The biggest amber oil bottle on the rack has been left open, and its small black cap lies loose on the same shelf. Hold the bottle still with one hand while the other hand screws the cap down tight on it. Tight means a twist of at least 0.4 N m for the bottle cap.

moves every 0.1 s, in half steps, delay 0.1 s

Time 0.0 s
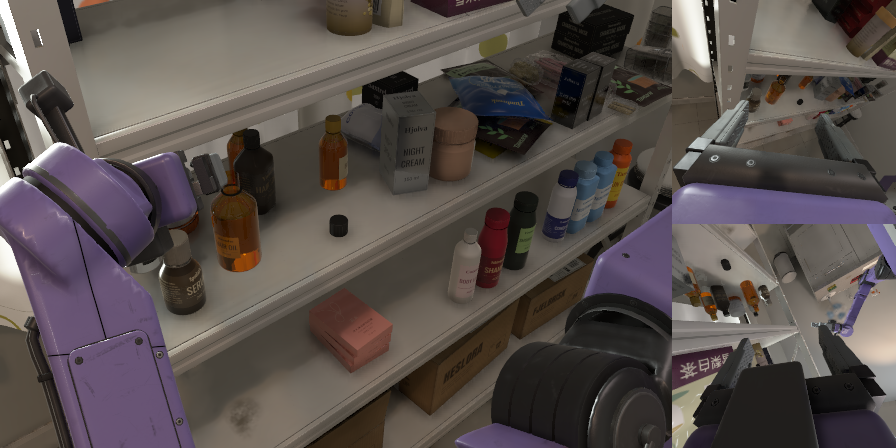C537 R568572460428555458534475409094e678580457 L458581374500549587595473515094e489613275

hold
R494514496510496502500 L502508510502500500500
R482536491528492503494 L507520526506498502500
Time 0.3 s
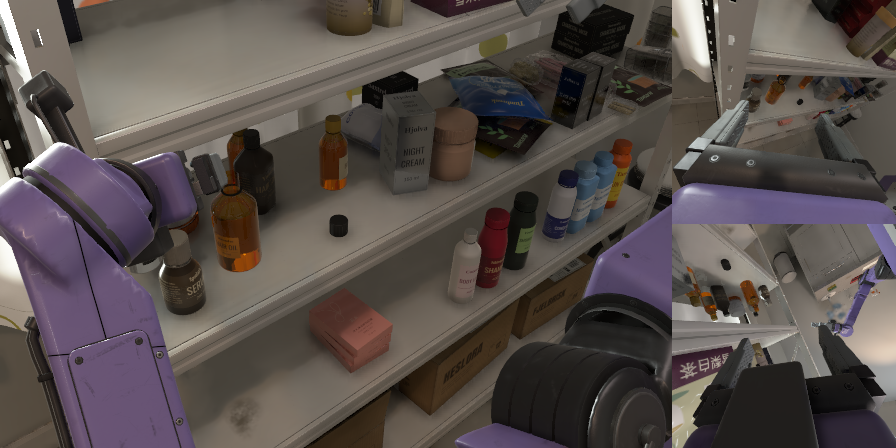C537 R568572460428555459535477409094e678580457 L458582375500549587595473515094e489613275

R465564484548486506500 L510536546508496504500
R453584478564480505496 L513548561512494507500
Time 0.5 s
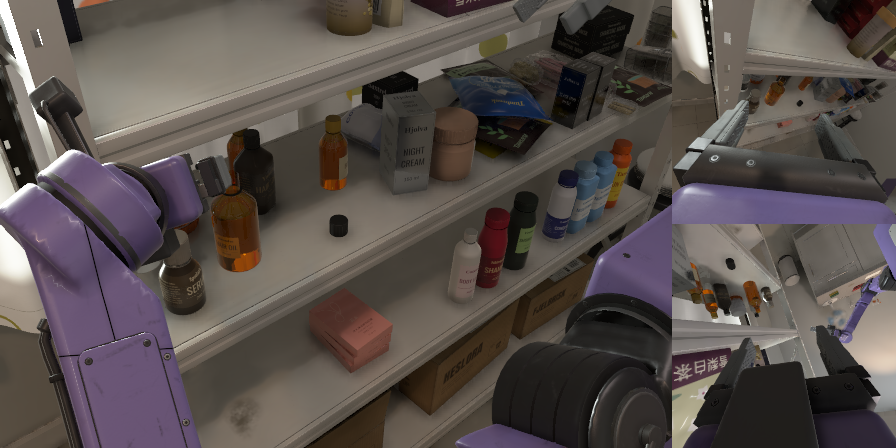C537 R566576459428558462537486408088e678580457 L458584377499547588595474515094e490613275

R447596476572476505500 L515556571514492507500
R445598476576472503496 L517558573514490507500
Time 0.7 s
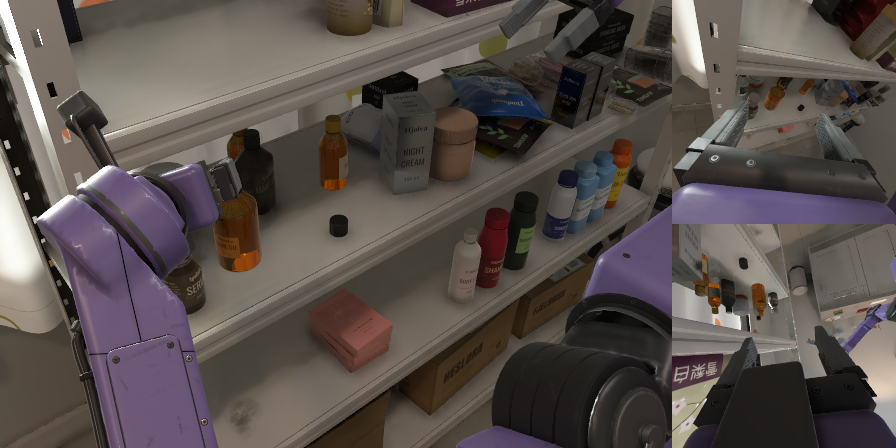C537 R560587456430566473545512412084e676579458 L460590385495543590596476517094e491616274

R445600478574470499500 L519560573514490507500
R445600478574468495496 L519560573514490509500
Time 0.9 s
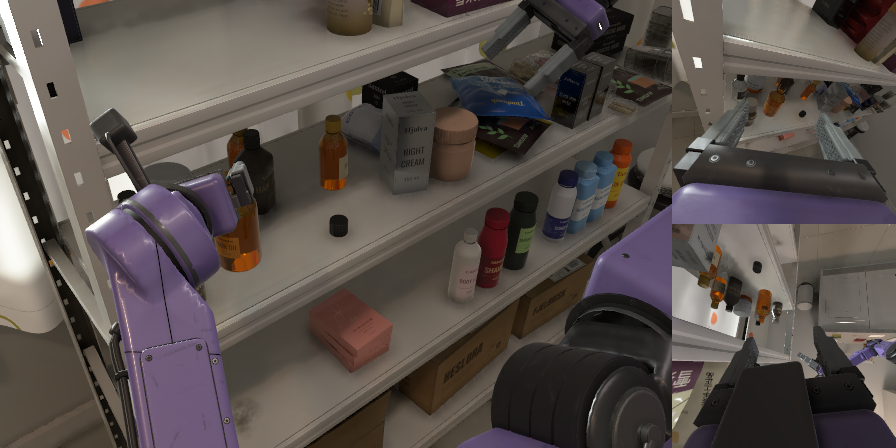C537 R556593455431570481551528419080e675579459 L461594390492540591595477518094e491617274

R445600480572468491500 L519560573514490509500
R443598483569466487497 L519560571512490509500
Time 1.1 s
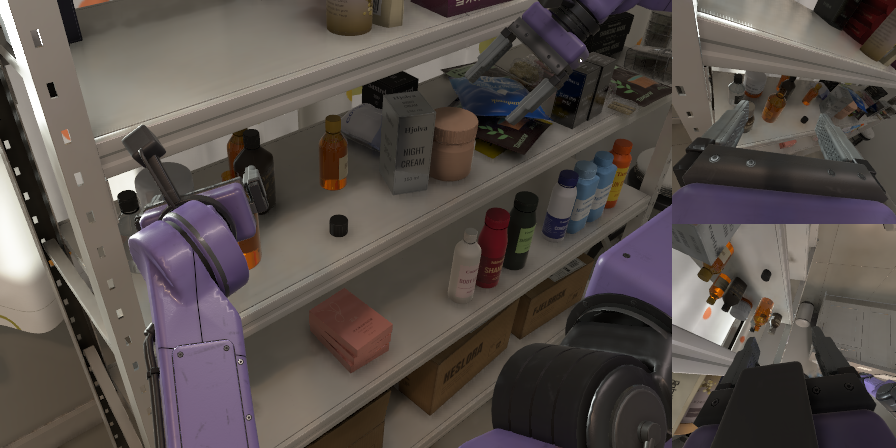C537 R550605452435576493562547438076e668575461 L463601399487534593595479521094e491617274

R441598485565464483500 L521562569512488509500
R441596487561464479496 L523562569513488511500
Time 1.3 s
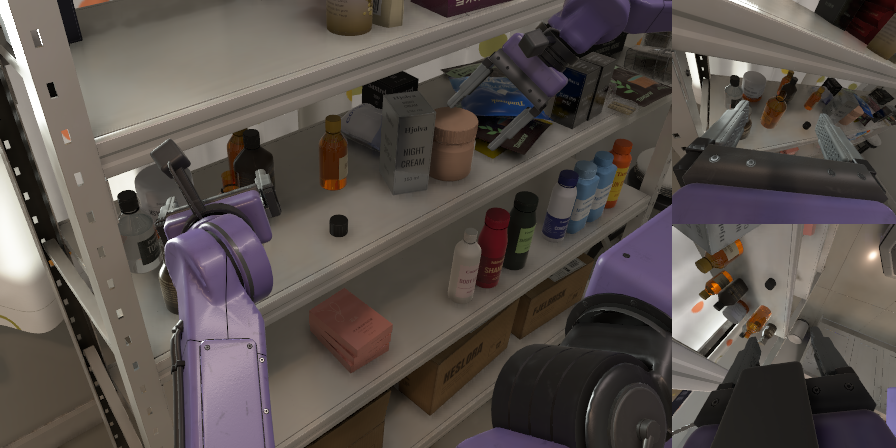C537 R544614451440580503571555456073e660571462 L465607406483530594595481524094e489615275

R444592491557464475500 L523562565513488511500
R446586492549468474500 L523558559511488512500e464470536
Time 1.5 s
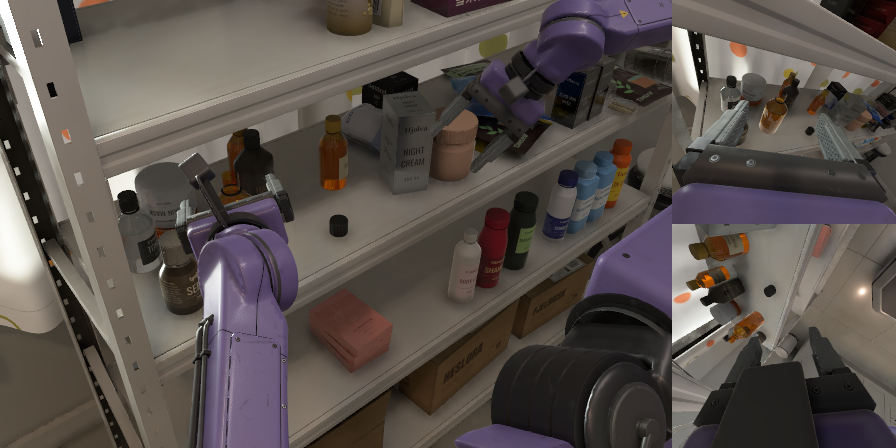C537 R540621450444582509577556471069e655569463 L467611410479527594595483526094e488614276

R450576496543470476497 L522552551508488510500
R460560498531476479500 L520542541506488510500
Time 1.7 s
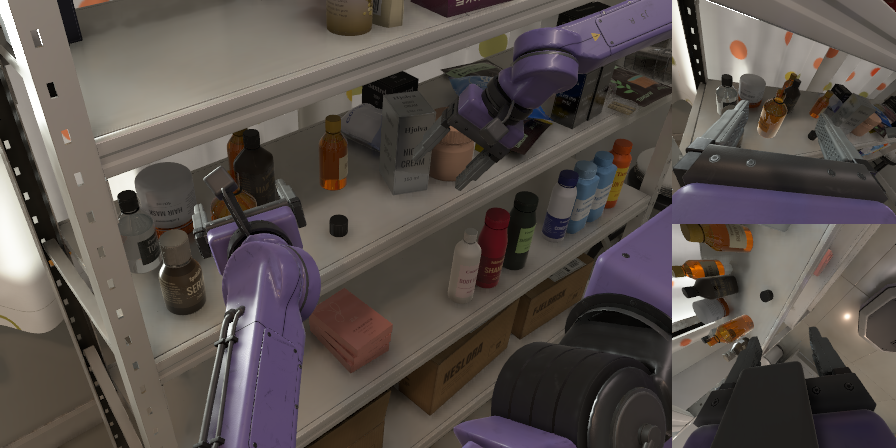C537 R535629449450585516584552488066e644565463 L469617416474523594594485529094e485611279

R468546501523482483500 L511532526504488508500
R474538503517484485500 L509526518502490508500
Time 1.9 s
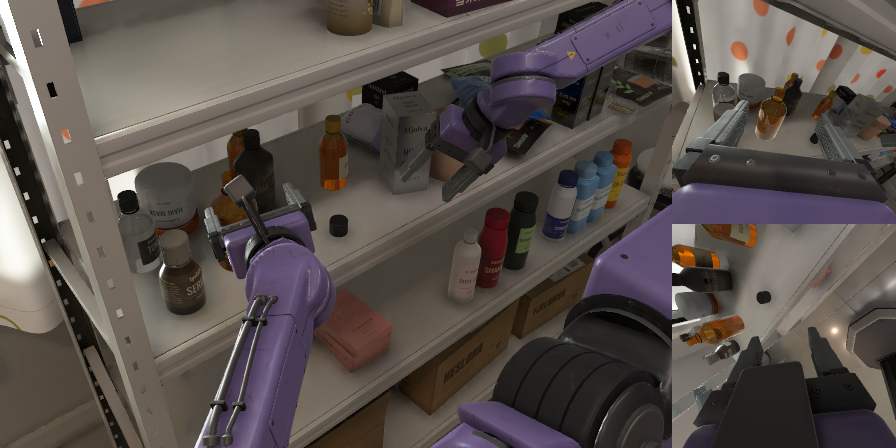C537 R530636449455586522589546502066e632562461 L470621420469520593593488534094e479596286

R476536503517484485500 L513528519502490506500
R470538501517482483497 L515530523502490508500
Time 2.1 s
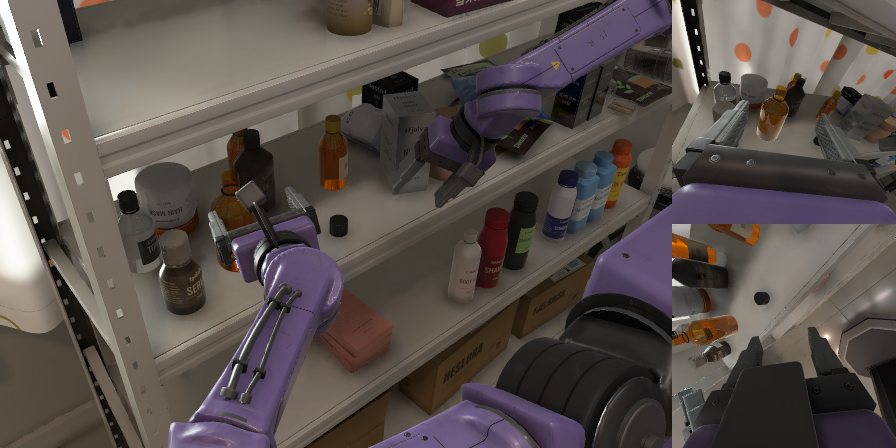C537 R528639449458587524591541509066e626562460 L472624421466519592593490537094e477589292

R454554506523474475500 L519544523502480510500
R437572513527466467500 L523556525501472512500
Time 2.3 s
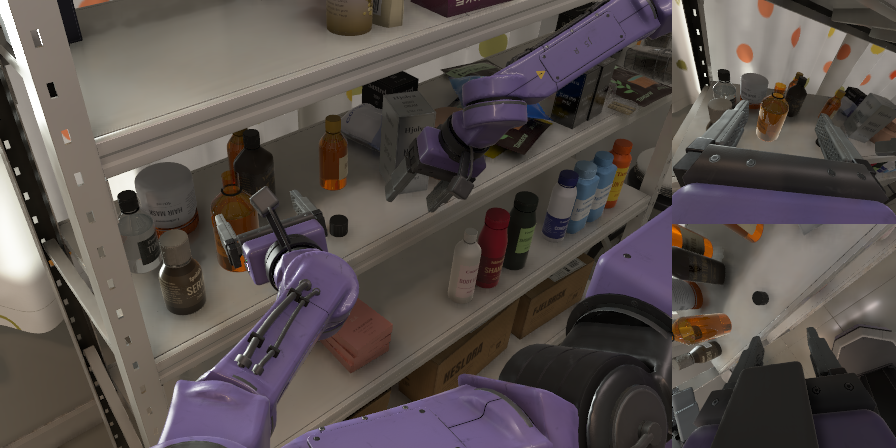C537 R525644450462589527592534519063e619562458 L473627423460517590591492541094e474583300

R425576523526458463500 L519564531499466512500
R421570532522456463497 L504562538499466512500
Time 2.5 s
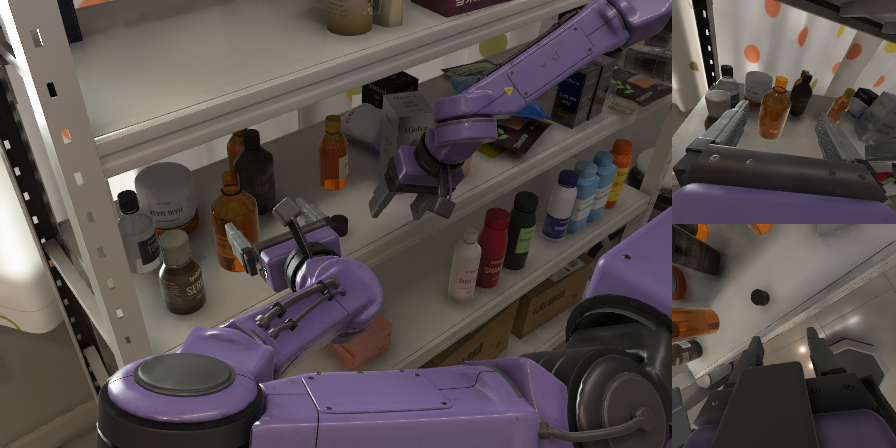C537 R520649451468590530593524529063e613563457 L475632425453516587588495548094e473581307

R430554535515460469500 L488552541498468508500
R440538535507468476500 L480538537498474504500
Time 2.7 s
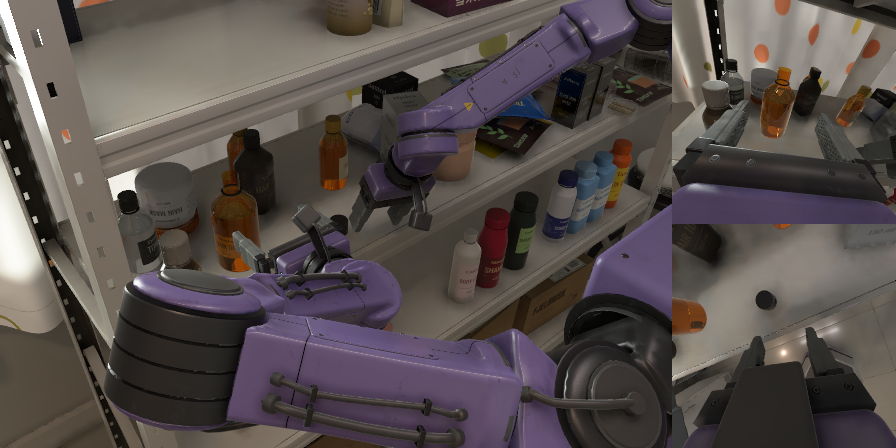C537 R511657455476592532588507546060e598570452 L474639430441514580581499559094e472579330

R455520528501476484500 L477524529498482502500
R469510521500484490500 L481512521500488502500
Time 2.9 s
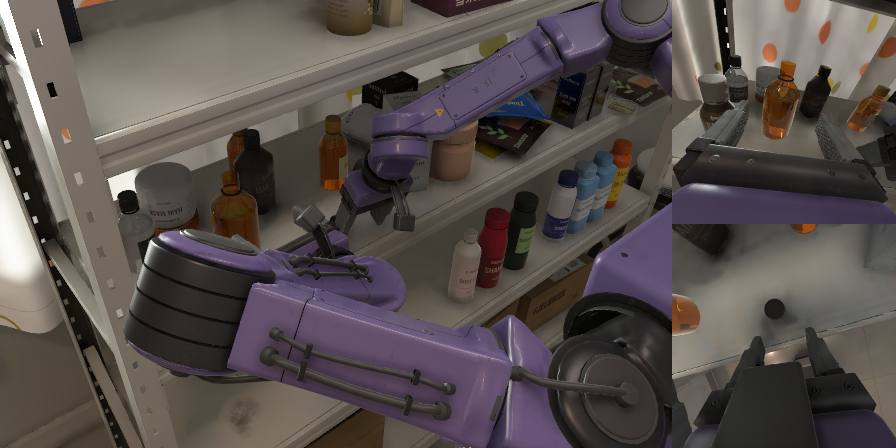C537 R507659457479593531585502552060e596572451 L473641433437514576577500564094e472579335

R485504513 L488504511
L496502504500498500500
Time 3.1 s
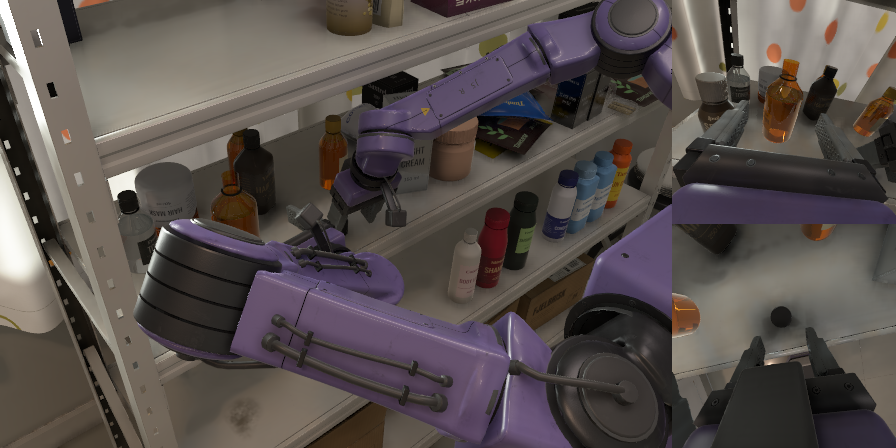C537 R504660459480594529583500556060e592576450 L471642435434514574575500566094e473580340

hold
hold
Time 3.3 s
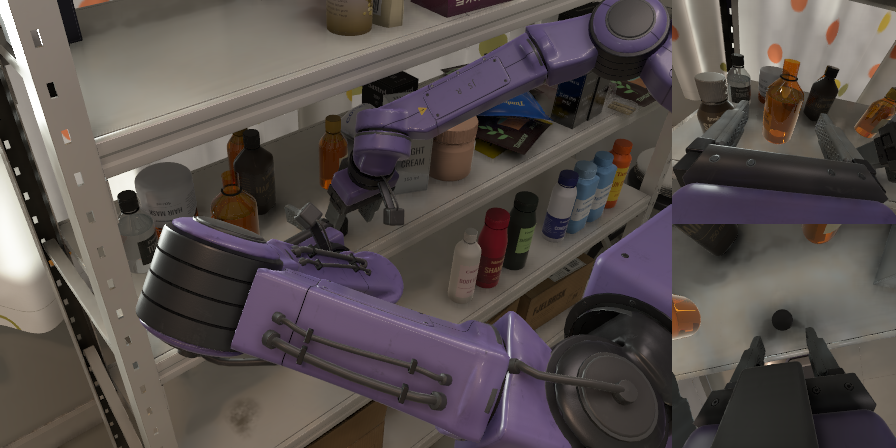C537 R504660459480593529583500556060e592576450 L471642435434514574575500567094e473580340

R496502504496500498500 L489500513
R492504510492500494500 L475502529
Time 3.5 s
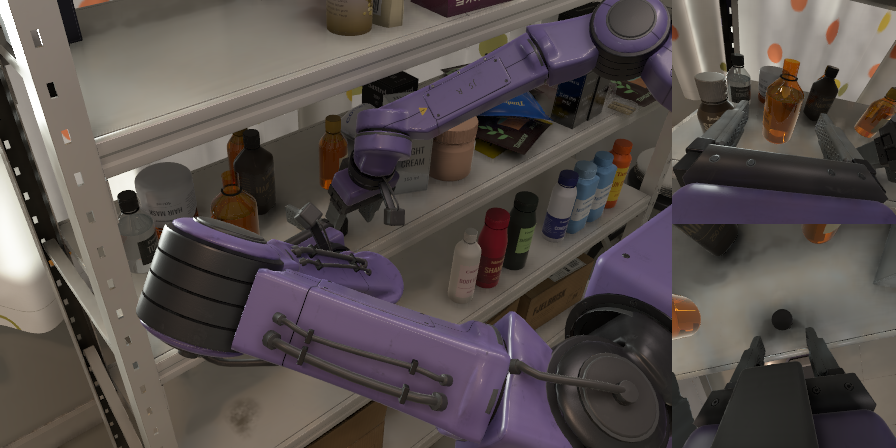C537 R504660459480593529583500556060e592576450 L471642435434514574575500566094e473580340

R489510517486500491500 L460506546
R487516521483500487500 L452512554
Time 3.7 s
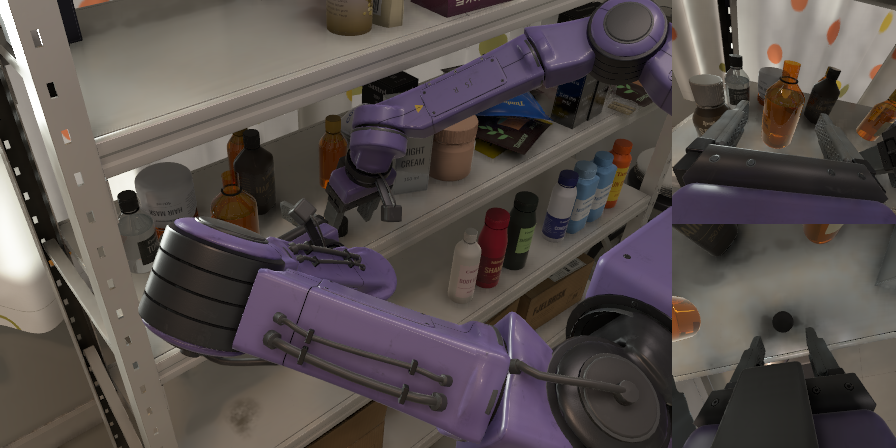C537 R503661461483595525582500557060e591579449 L467643439434514574575500567094e473581342

R487522523481500487500 L449512558
R487524519481500487500 L451512556
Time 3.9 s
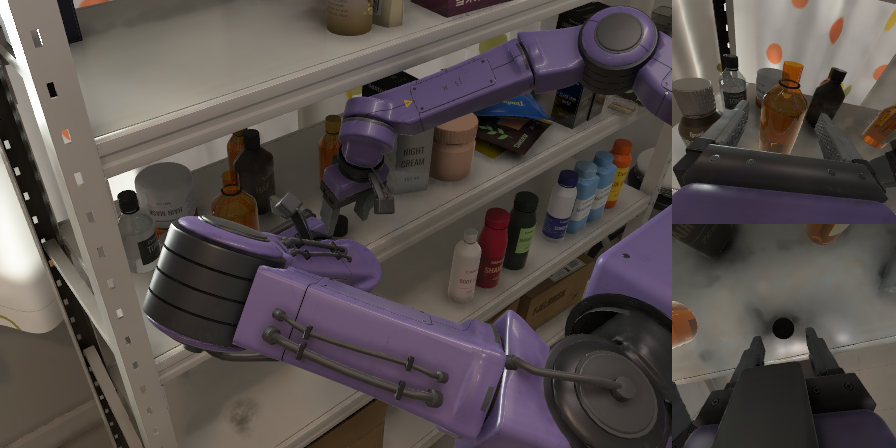C537 R502662463486597521583500556060e590581449 L463644444434514574575500567094e473582343

R491524514483500489500 L458510548
R494522508488500493500 L468510538
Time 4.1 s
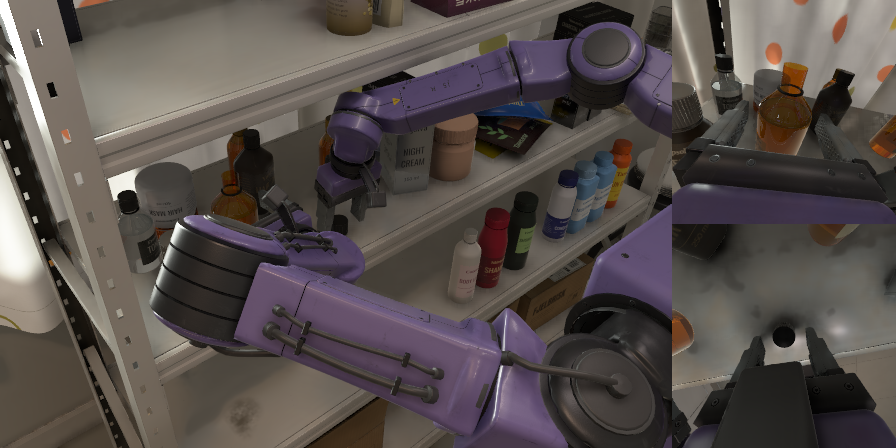C537 R501665464490598515582500557060e587586448 L459645449434514574575500567094e474584346

R496518504494500496500 L477506525
R498512502 L487502517
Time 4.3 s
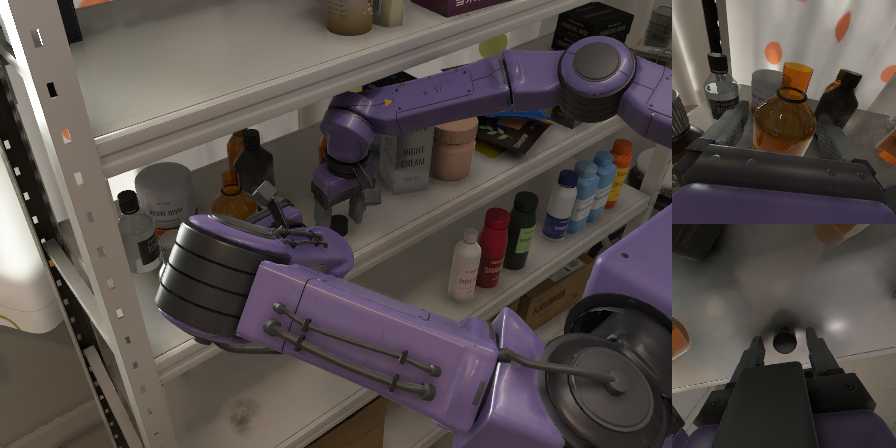C537 R500667465493599510582500557060e584591446 L455646453434514574575500567094e474586349

L494502508
R502502500500500500500
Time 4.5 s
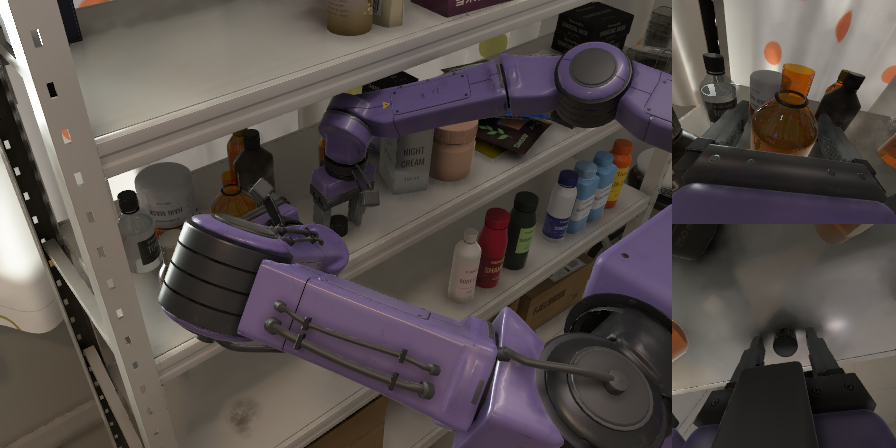C537 R500668465493599510582500557060e584591445 L454646454434514574575500566094e474586349

L500500500
R500500500500500500460 L500500500500500500460
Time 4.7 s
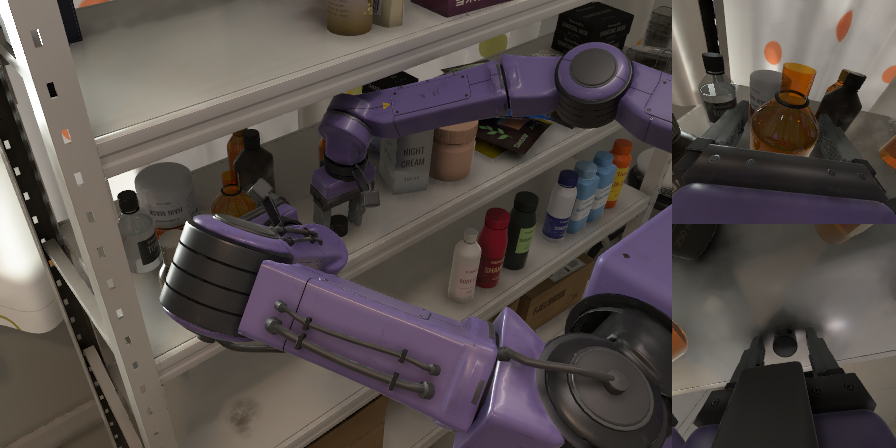C537 R500668465493599510582500557060e584591445 L454646454434514574575500566094e475587349

R500498500500500500460 L500500500500500500460
R500500500500500500460 L500500500500500500460
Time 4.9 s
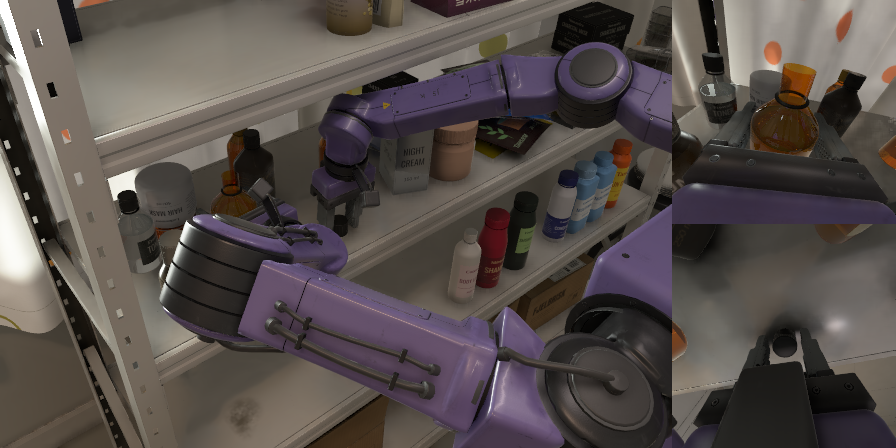C537 R500668465493599510582500557032e584591445 L454646454434514574575500567075e475587349

R500500500500500500490 L500500500500500500490
R500500500500500500490 L500500500500500500490
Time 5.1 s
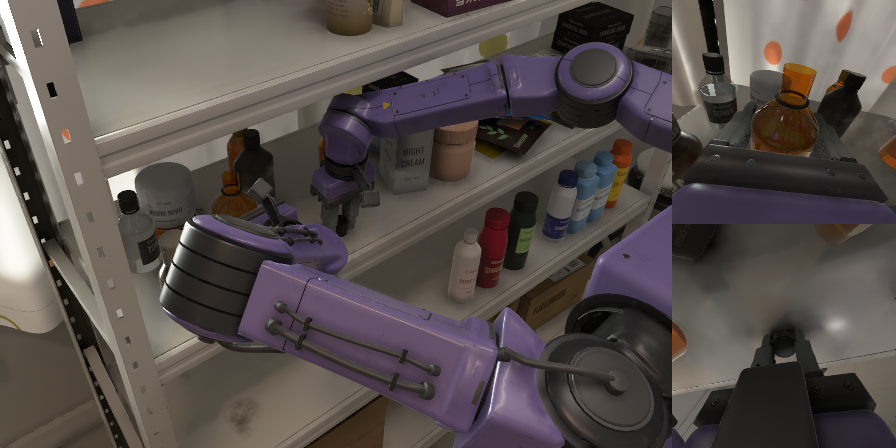C537 R500668465493599510582500557030e584591445 L454646454434514574575500566075e475587349

R500500500500500500490 L500500500500500500490
hold
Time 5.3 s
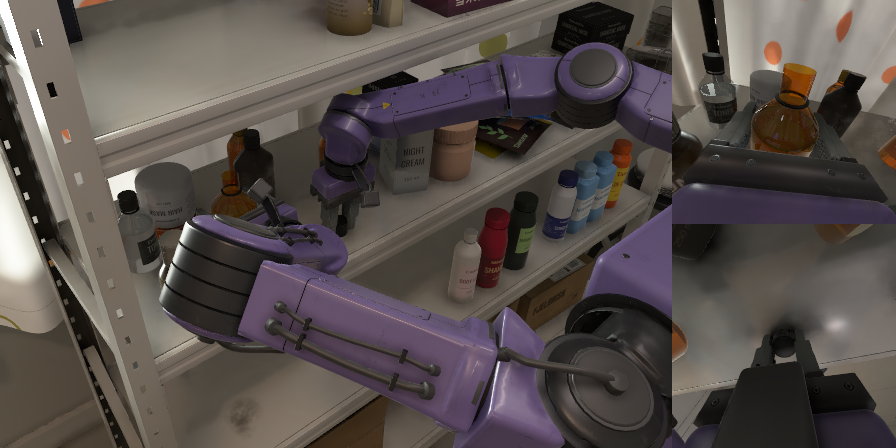C537 R500668465493599510582500557030e584591445 L454646454434514574575500566075e474587349

hold
hold
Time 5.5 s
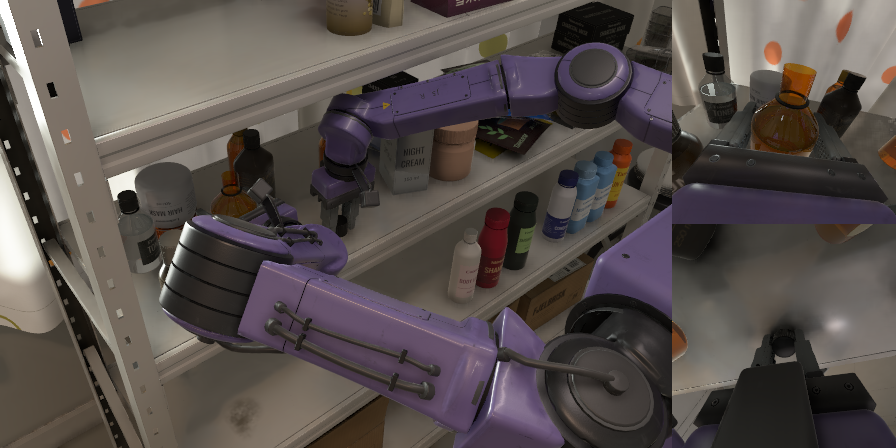C537 R500668465493599510582500557030e584592445 L454646454434514574575500566075e474587349

hold
R508488498500498500500 L513488485
R520476495 L531476467
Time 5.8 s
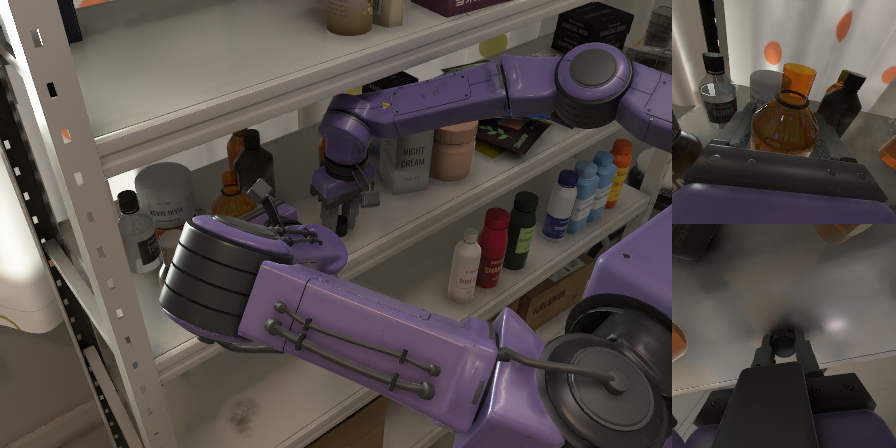C537 R500668465493599510582500557030e584591446 L455646453434514574575500566075e474586349

R540472492500496500500 L553472442
R558476489500494500500 L571476425
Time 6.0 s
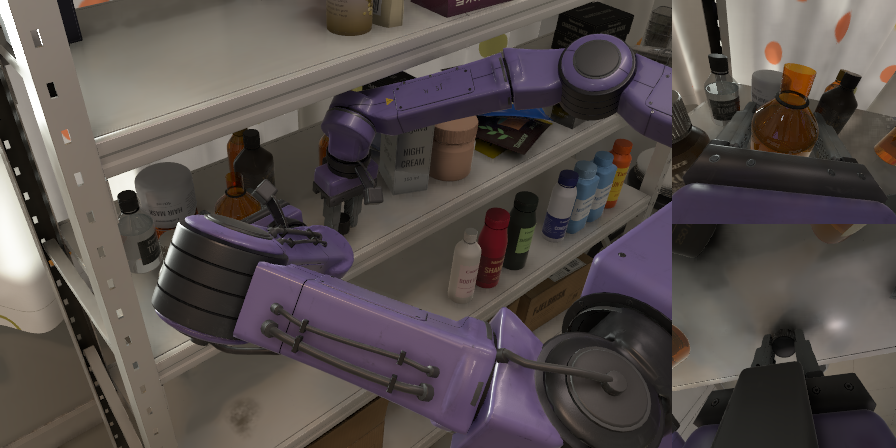C537 R503665465493599510582500558030e587587449 L459644449434515574575500566075e474584345

R567484487 L582484418500502502500
R569492487498494500500 L589490422500506502500
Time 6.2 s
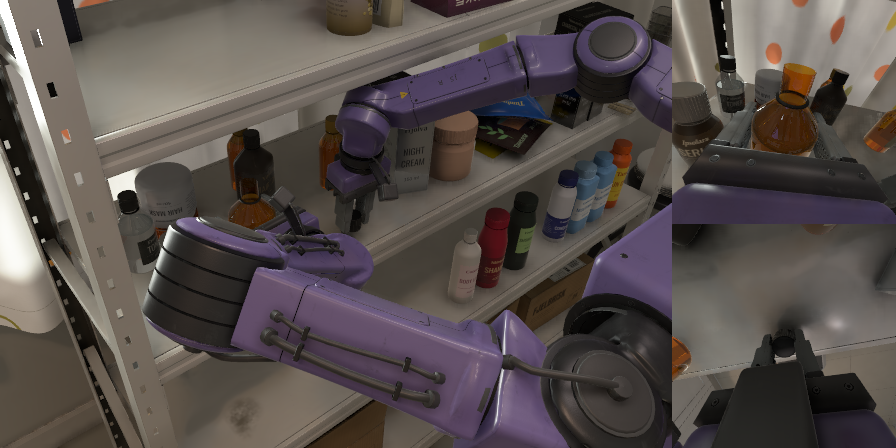C537 R509663463492599510580500559030e593583453 L466642441435514574575500566075e473582341

R569498487 L597496432500512500500
R570502489498494498500 L606498443502520500500
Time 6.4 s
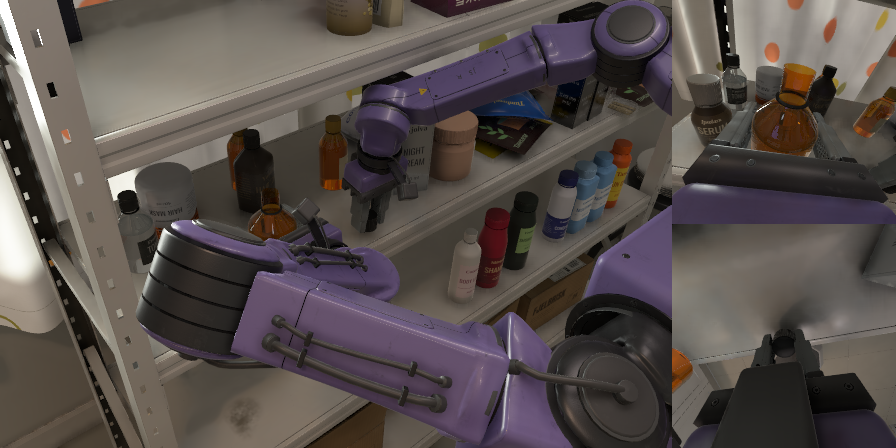C537 R515663462492599510579500561030e599579456 L475642434437515576577500564074e473580339

R569504487500494498500 L614496461502530500500
R569504485500494498500 L621500474502538500500
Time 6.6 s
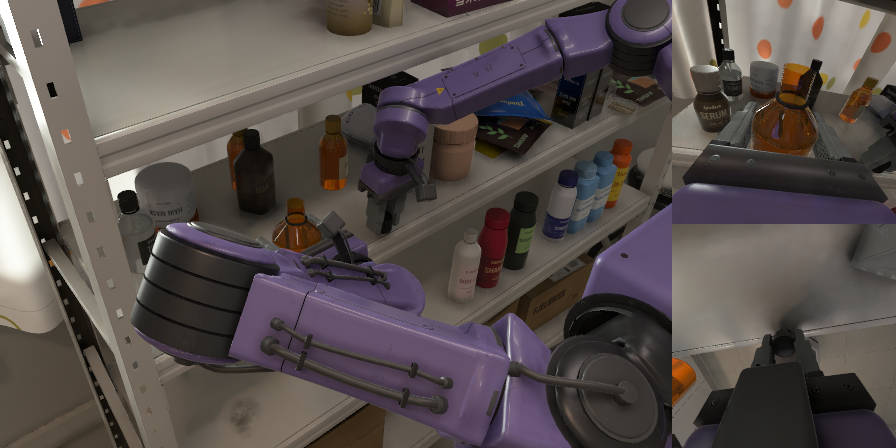C537 R522663461492599510578500562030e604577459 L485642429444514581582500557074e473580338

R569504483500494500500 L624514492500544502500
R567504481500492500500 L620536505500548502500
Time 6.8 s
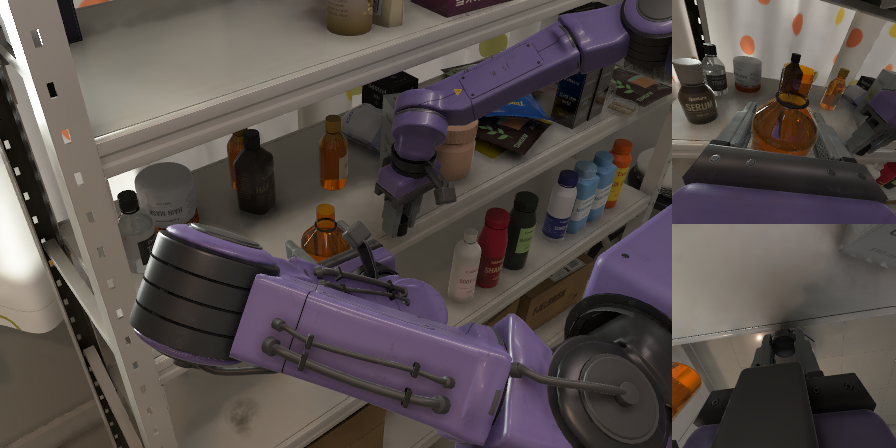C537 R528664459492599510577500564030e609575461 L497643428455514588589500545074e473580338

R565506479500492498500 L609560517500546500500e507532556
R565508475498490498500 L595578524500544500500e511544566
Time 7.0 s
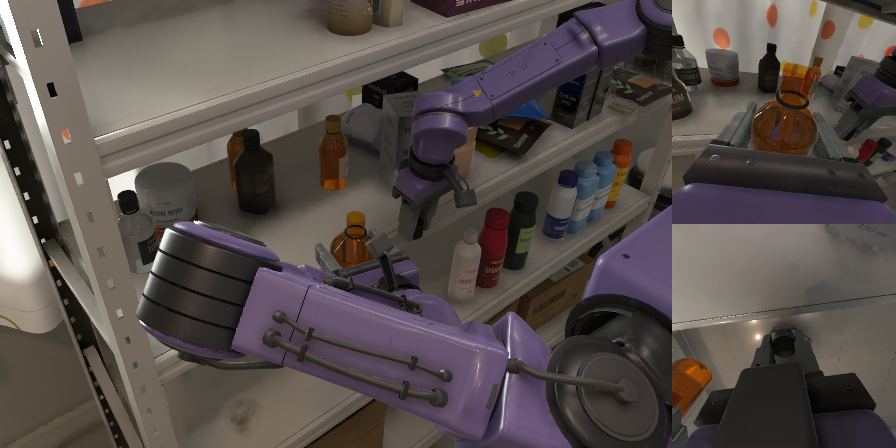C537 R535664458492599510575500566030e614573462 L507648429469514594595500531074e473583343

R563508471498490498500 L583590526500542500500
R558510465500488500500 L575596527500540500500
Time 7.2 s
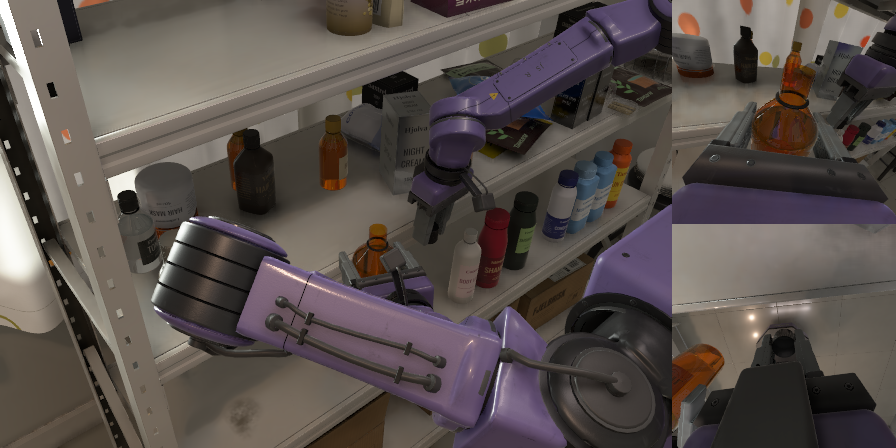C537 R540665455491599509573500568030e619572463 L515657432481514597598500519074e474588350

R542510454500486500500 L571598527500536500500
R524510445500484500500 L565602527498534500500
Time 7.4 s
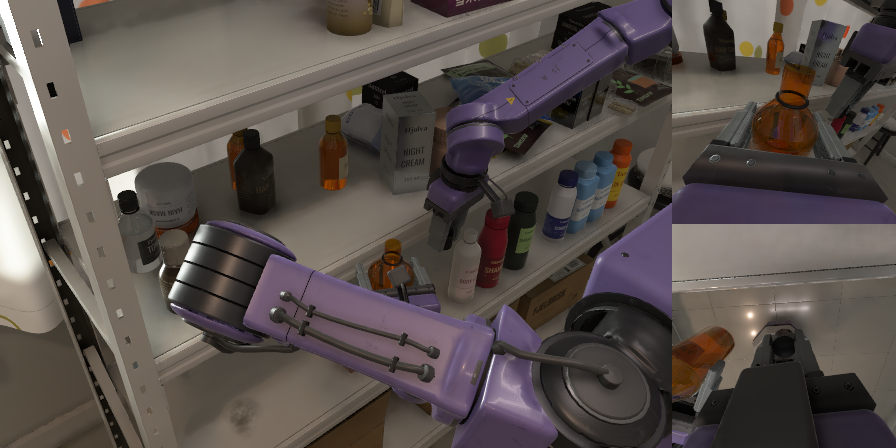C537 R544666453491599509571500571030e621572464 L520663434490513599600500510074e475591352

R495510442500486498500 L559604527498534500500
R473508443500490498500 L555602528498532500500
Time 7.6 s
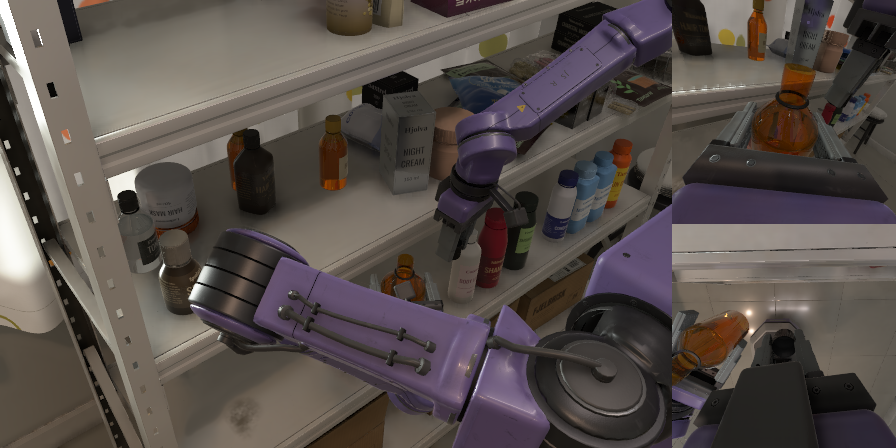C537 R546667446491599508566500575030e620571463 L527675437503514599600500497074e479601361

R456508448500492500500 L547592524500528500500
R450510454500494500500 L539576518498522500500
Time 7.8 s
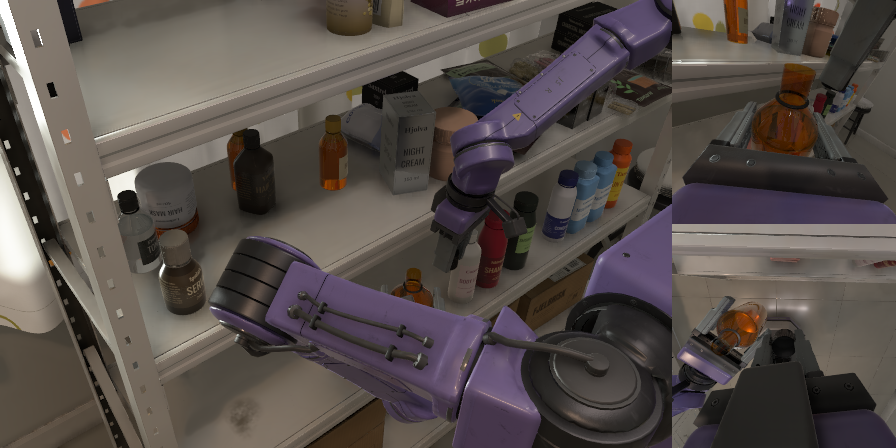C537 R543667442491599508565499576030e618571463 L530683439511513599599500489074e481605363

R454512460 L529558515498516502500
R464514468500496500500 L521540511498512502500
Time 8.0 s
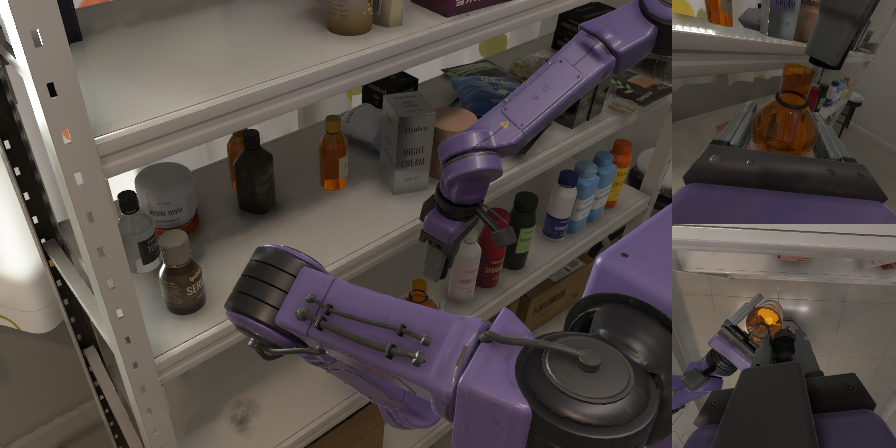C537 R537669437491599508563499578030e610573460 L534691441518514597598500481074e485612367

R477516479 L512520505
R485516489 L504506502
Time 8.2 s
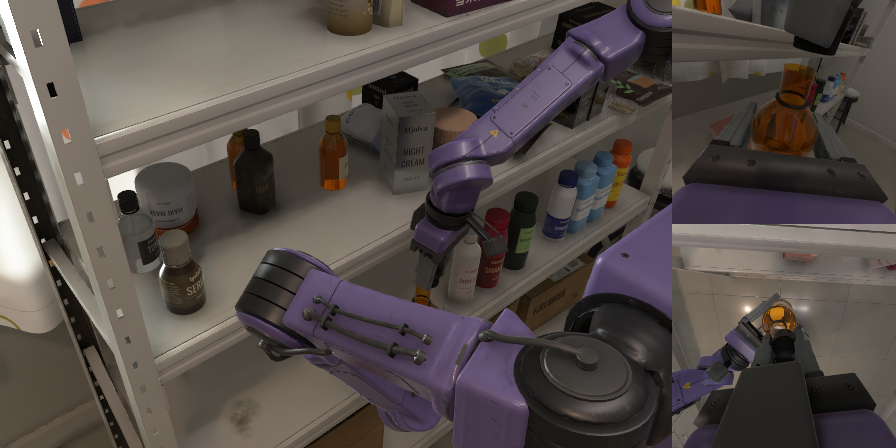C537 R535670435491599508562499578030e608574459 L535693442521514597598500479074e486613368

hold
hold
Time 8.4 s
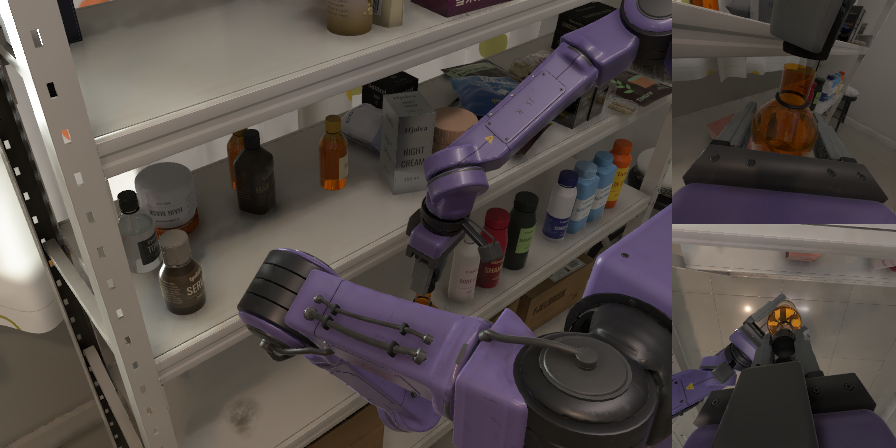C537 R534672434491599508562499578030e606575459 L536694442521514597598500479074e486614368

hold
R502500500
